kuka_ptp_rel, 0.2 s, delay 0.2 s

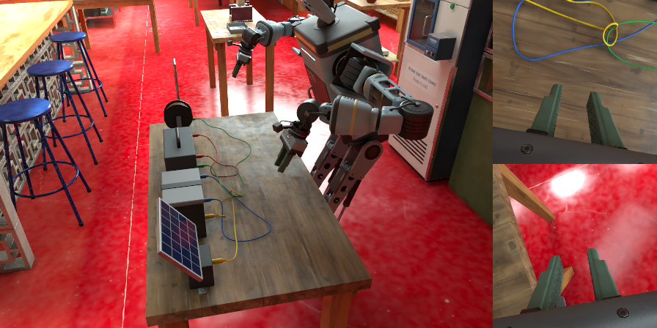R joints 134 102 -117 132 -112 72 -137, 376 -460 168, 43 -6 -90, -15 -99 -1, 30. L joints 134 102 -116 130 71 -69 32, 384 458 169, 44 0 -90, 0 -100 0, 30. Torso joints 462. Base. Camera 705 1582 903, -15 -84 -53, -98 20 -3

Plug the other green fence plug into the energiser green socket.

END
